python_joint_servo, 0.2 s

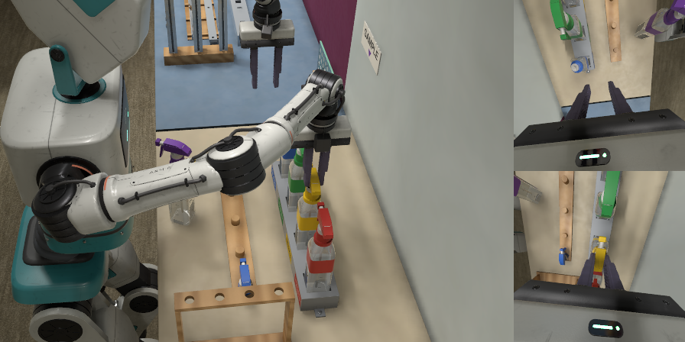R joints 107 5 -106 60 112 -86 -38, 550 -27 265, 0 0 -100, 100 -1 0, 20. L joints 125 48 -114 92 112 -91 -50, 480 279 328, 0 0 -100, -100 1 0, 44. Torso joints 347. Base. Camera 268 -1012 1241, 11 72 -68, 99 -13 2
right.servo_j([1.864, 0.094, -1.854, 1.047, 1.953, -1.501, -0.663])
right.gripper.move(0.020)
left.servo_j([2.173, 0.832, -1.997, 1.612, 1.961, -1.593, -0.877])
left.gripper.move(0.044)
torso.move(0.347)
base.move(0.000, 0.000, 0.000)

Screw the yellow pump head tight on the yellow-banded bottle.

right.servo_j([1.860, 0.085, -1.857, 1.030, 1.958, -1.509, -0.645])
right.gripper.move(0.036)
left.servo_j([2.173, 0.832, -1.996, 1.611, 1.961, -1.594, -0.878])
